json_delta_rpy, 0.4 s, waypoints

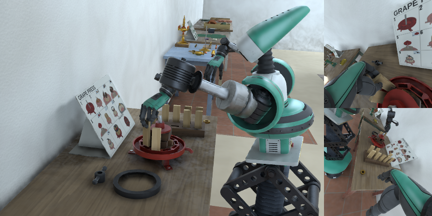R 408 -564 210, 0 -1 -100, 26 97 -1, 95, tips 15 -9 124, 21 100 126, 4 102 125, -13 103 121, -28 102 104. L 470 179 171, 7 3 -100, -47 -88 -6, 7, tips 15 -42 124, 21 -65 127, 4 -63 126, -10 -40 67, -22 -39 60. Base. Camera -129 1407 697, 38 -87 -32, -91 -42 4

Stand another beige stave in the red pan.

{"right": {"position": {"x": 0.0, "y": 0.2, "z": 0.4}, "thumb": {"thumb_x": -0.1, "thumb_y": -0.1, "thumb_z": 0.0}, "index": {"index_x": -0.1, "index_y": 2.7, "index_z": -0.7}, "ring": {"ring_x": 0.0, "ring_y": 0.1, "ring_z": 0.0}, "little": {"little_x": 0.1, "little_y": 0.2, "little_z": 0.0}}, "left": {"position": {"x": -0.6, "y": -2.2, "z": -8.6}, "rotation": {"roll": 2.3, "pitch": 0.1, "yaw": 0.4}, "grip": 0.00, "thumb": {"thumb_x": 0.6, "thumb_y": -9.9, "thumb_z": -3.3}, "index": {"index_x": -0.2, "index_y": 5.3, "index_z": -1.2}, "middle": {"middle_x": 0.3, "middle_y": 5.9, "middle_z": -2.1}, "ring": {"ring_x": 0.0, "ring_y": -0.8, "ring_z": -0.4}, "little": {"little_x": 0.2, "little_y": 0.0, "little_z": 0.1}}}
